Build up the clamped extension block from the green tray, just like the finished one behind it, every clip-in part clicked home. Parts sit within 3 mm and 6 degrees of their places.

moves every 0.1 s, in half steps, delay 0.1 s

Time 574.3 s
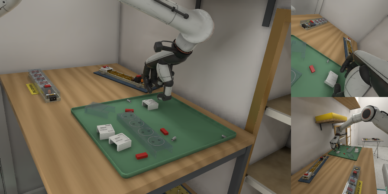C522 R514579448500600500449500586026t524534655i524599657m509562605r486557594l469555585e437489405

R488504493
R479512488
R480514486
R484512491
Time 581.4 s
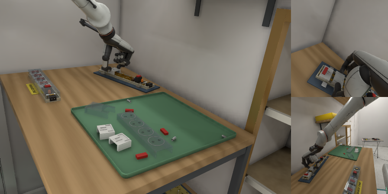C522 R469581525493599508566498575021t524537655i524595657m509564589r485562580l469559572e397466426

R497508498496500495500
R497512498
R498514496
R498518496
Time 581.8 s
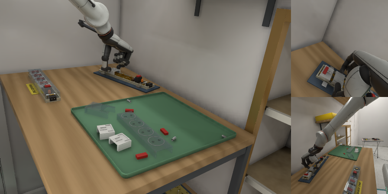C522 R469582526496600506566498575022t524537655i524596657m509564589r485562580l469559572e397466426

R498522496
R498524496
R499522495
hold
hold
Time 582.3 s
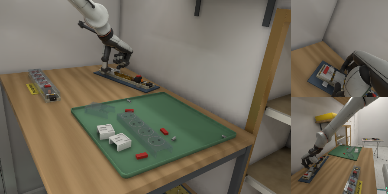C522 R469583526496600507566497575022t524537654i524595656m509564589r485562580l469559572e397466427

R497510494
R499500495
R499496495
R499494495
R499490495
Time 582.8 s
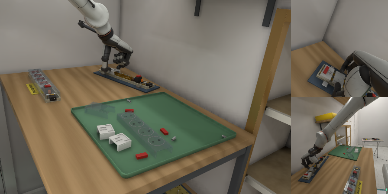C522 R469582526496600506565498576021t524538655i524596657m509564589r485562580l469559572e396466426

R499486497
R499480497502500504500
R500476500506500506500
R501478498
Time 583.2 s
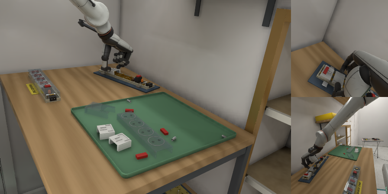C522 R468580526494600507565498576021t524538656i524596657m509564589r485562580l469559572e396465425

R502484497
R502488497
R501492498
R499494497
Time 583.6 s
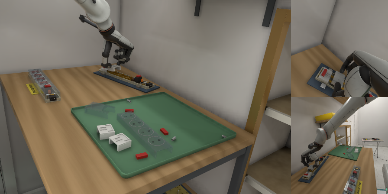C522 R469577525493599508565498576021t524538656i524596657m509564589r485562580l469559572e396465424

hold
hold
hold
R500500496507498511500
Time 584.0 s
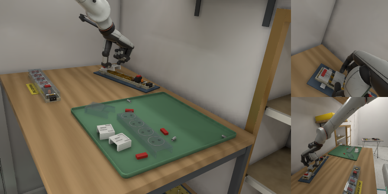C522 R469577525493599508565498576021t524538656i524596657m509564589r485562580l469559572e396465424

R503500495513494521500
R504500498511494518500
R500500500507498508500
R497504501
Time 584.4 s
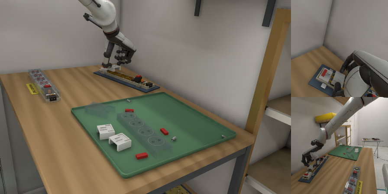C522 R468577526482597513563501578021t524538656i524596657m509564589r485562580l469559572e399466424

R498510499
R498510499
R499508497
R500506496
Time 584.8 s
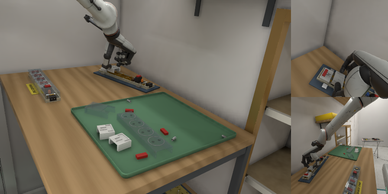C522 R468579526482597514563501577021t524538656i524596657m509564589r485562580l469559572e400467425

R503504495
R502502497
R501502498
R499504497
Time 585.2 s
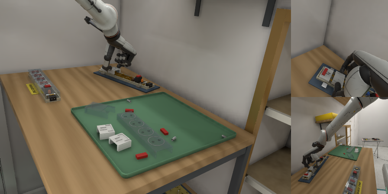C522 R469581525482597514563501577021t524538656i524596657m509564589r485562580l469559572e401467425

R499506497
hold
hold
R498504499499500497500
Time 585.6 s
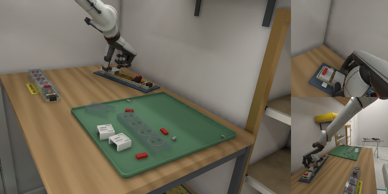C522 R469581525482597515563500577021t524538656i524596657m509564589r485562580l469559572e401467425

R498506499498500496500
R497508498
R497510498498500499500
R497514498
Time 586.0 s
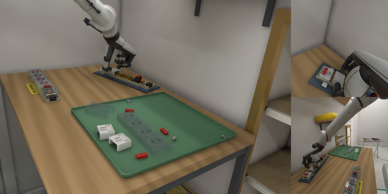C522 R469582525484598514563500577021t524537655i524596656m509564589r485562580l469559572e400467426

R498516496
R498520496
R496518495
R496516495
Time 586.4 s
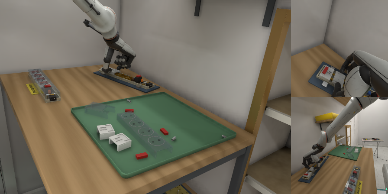C522 R469583526484598514563500577022t524537655i524596656m509564589r485562580l469559572e401467426

hold
hold
R496506495t500507498i501493498
R496498495t500500501i500499500
R498496496t500499500i500501500
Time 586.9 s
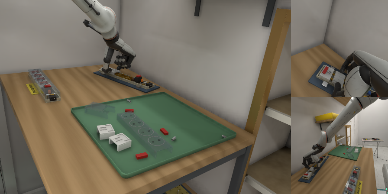C522 R469583525484598513563500577022t524537655i524596656m509564589r485562580l469559572e400467426

R498496496t500497500i500502500
R498492496t500496500i500502500
R498486499t500498500
R498482499i500501500m500499504r500499502l500499502
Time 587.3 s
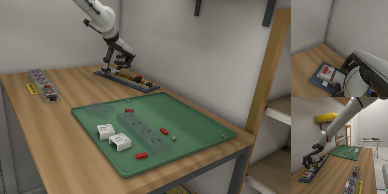C522 R468582525484598513563500577026t524534655i524598656m509564589r485562580l469559572e400467425

R499478497m500498509r500497508l502496504
R501474498m500497511r500498505l501499506
R501474498m500499510r500496506l501499504
R499482497r500497505
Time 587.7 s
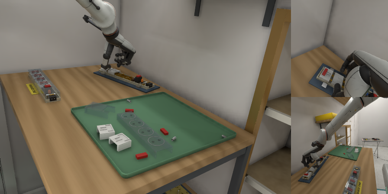C522 R468578525484598513563500577025t524534655i524599656m509561598r486559586l469556577e399466424

Rm499501504l500500504
Rr500500503l500501504
Rt499500500r500500503l501500502
R499498497t500504500i500497500m500500501r500501503l501499503
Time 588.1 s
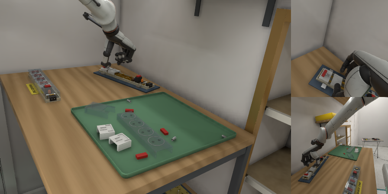C522 R468576525484598513563500577025t524534655i524599656m508562605r486556591l469557582e398466424

R502498489t501510499i501492500
R507498476500502500500t501512499i501488500
R515498453500504500500t500509500i501488500
R521498431500506500500t500505500i501495500
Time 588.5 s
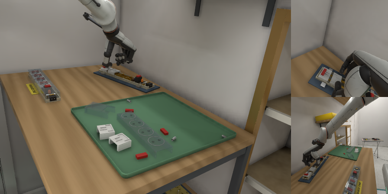C522 R469576522484598513564500577010t525545654i525589657m509562605r486557594l470556584e398464421

R528498408498510499500t499500500
R535498393498510499500t500498498i501494497m500500498r500500498l501500499
R538498388498510499500t500497500i500498500m500501500r500501500l500499500
R538500383498512499500t500500501i499500500m500500501
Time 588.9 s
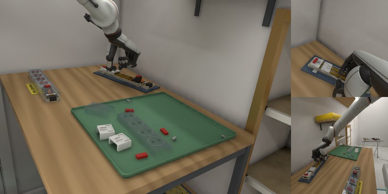C522 R476576502486598514569500572005t524546654i526583655m509562604r486557593l470556584e395461412

R538500383498512499500t501508498i501495498m500500499r500501498l500500499
R538500383497510501500t500503500i500500501m500500501r500499500l501500500
R537498385496510500500t500503499i500497499m500500499r500499500
R536502382496512500500t499499501i499503501m500500501r500500501
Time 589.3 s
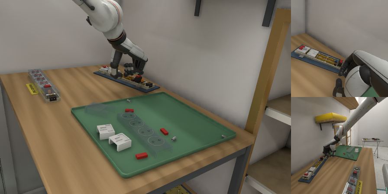C522 R485576477487598515575499566001t525550653i526582656m509562605r486557593l470555584e393459404

R536504391497510498500t500500501l500500501
R531510403496508500500
R524514424496508500500
R517518447
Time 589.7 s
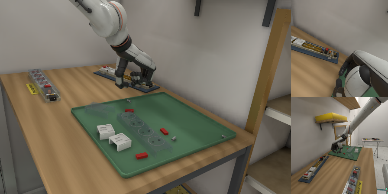C522 R492578455489598515580500560002t524550654i525584656m509562605r486557594l470555585e394458399

R507520472497502501500
R503516488
hold
hold
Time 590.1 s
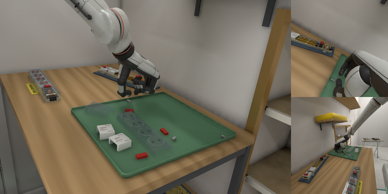C522 R494581450489598515581500558002t525550654i525584656m509562605r486557594l470555585e396459399

hold
hold
R491508508501498498500
R484516516
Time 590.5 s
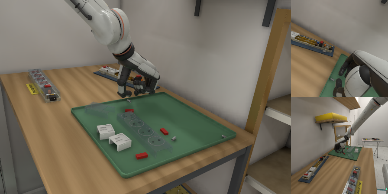C522 R494581449489598514581501558002t525550654i525584656m509562605r486557594l470555585e396459399

R485520514499498497500
R491518508
R494516503500498500500
R496516500
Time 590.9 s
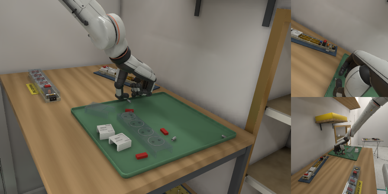C522 R491586452490599514580500560002t525550654i525584656m509562605r486557594l470555585e397459400

R498514499
R498510499
hold
hold
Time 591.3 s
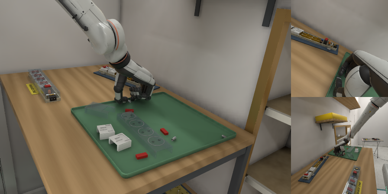C522 R491589453490599514580500560002t525550654i525584656m509562605r486557594l470555585e399460400

hold
Rt500505500i501496500
hold
Ri500496500
Rt500503500i500496500
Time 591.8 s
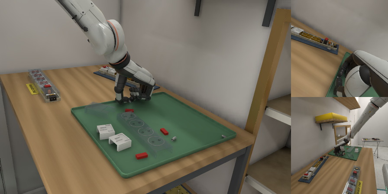C522 R491589452490599514580500560000t525554654i526580656m509562605r486557594l470555585e399460400

Rt500503500i500496500
Rt500503500i501495500
Rt500500499i500499499l501500499
Rt500502498i500497498m500500496r500500496l501501497
Rl501501496
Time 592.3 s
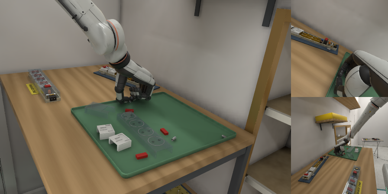C522 R491589452490599514580500560000t525555655i526578657m509561605r486557593l470555584e399460400

Rt500504499i500497499m500500495r500500496l501501496
R500498500m500500495r500500496l501501496
R500494500r500500496
R498488499m500500496r500501496l500501497
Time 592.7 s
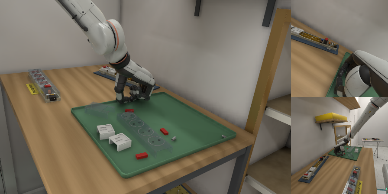C522 R491589453490599514580500560000t524555655i526578657m509562598r486557588l470557579e399460400

R498482499t501503498m500500496r500501496l500501497
R498476499m500501496
R500470500r499502498
R498468499
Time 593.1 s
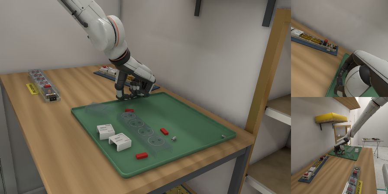C522 R491584453490599514580499560000t524555655i526578657m509562593r486558583l470558575e396459400

R498468499
R498474499
hold
hold
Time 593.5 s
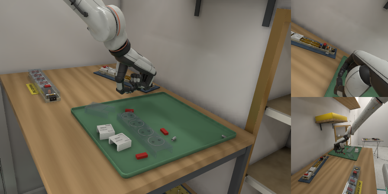C522 R491579452490599514580500560000t524555655i526578657m509563593r486559583l470558575e393458399

hold
hold
R497498510
R492496525500498500500
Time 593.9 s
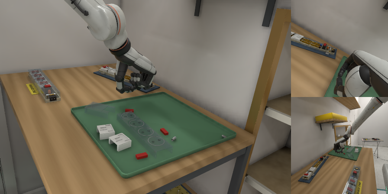C522 R491579453490599514580500560000t524555655i526578657m509563593r486559583l470558575e393458399

R485496549500496500500
R477494572500496500500
R470492596501494498500
R465492612501494498500
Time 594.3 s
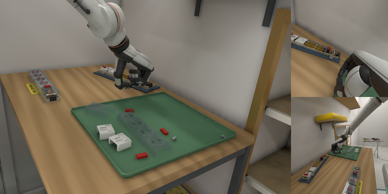C522 R487578465489599513578500562000t524555655i526578657m509563593r486559583l470558575e392458403

R463492620500492500500i501497498
R463490620502492501500r500501499l500500499
R463490620503492499500m500501499
R463490620503494499500
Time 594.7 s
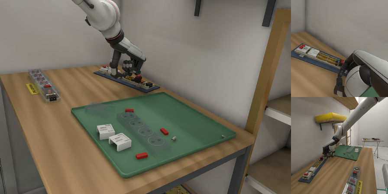C522 R480577491488599512575501567000t525555655i527578656m509563593r486560582l469558575e394460411

R463492620503494499500
R464494613503494499500
R472500592503494499500
R478502570
